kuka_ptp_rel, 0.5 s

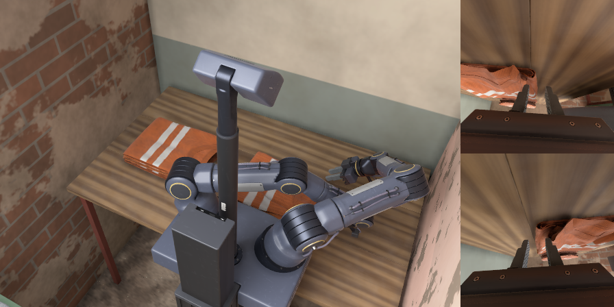R joints 38 64 32 78 -3 53 -109, 534 -172 58, -1 75 -66, -100 -1 0, 30. L joints -72 97 -15 49 -9 99 159, 275 -175 56, -1 75 -66, -100 -1 0, 30. Torso joints 585. Base. Camera -669 -347 1340, 62 33 -71, 46 -89 0

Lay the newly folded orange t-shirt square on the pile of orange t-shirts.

R: PTP_REL {A1 -0.09, A2 0.07, A3 0.04, A4 -0.24, A5 -0.05, A6 0.15, A7 0.10}
L: PTP_REL {A1 -0.08, A2 -0.10, A3 0.00, A4 0.02, A5 0.05, A6 0.10, A7 0.01}
